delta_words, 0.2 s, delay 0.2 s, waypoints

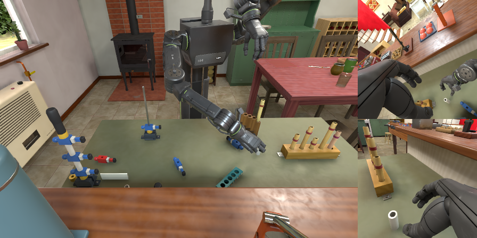R 315 561 588, 46 81 37, 63 0 -78, 38, tips 13 14 105, 20 64 105, 6 64 105, -8 34 55, -18 33 50. L 264 214 711, 0 100 0, -32 0 95, 45, tips 13 -11 104, 20 -68 105, 5 -68 105, -8 -34 56, -18 -33 50. Base. Camera 643, -1 58 82, 100 3 0

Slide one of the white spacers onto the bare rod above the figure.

R right 26 down 31 away 23 tipaway 0t500502500i500499500m500499500r500500499l500500499 L left 1 up 1 tipaway 0 open 1t500500500i500500500m500500500r500500499l500500500
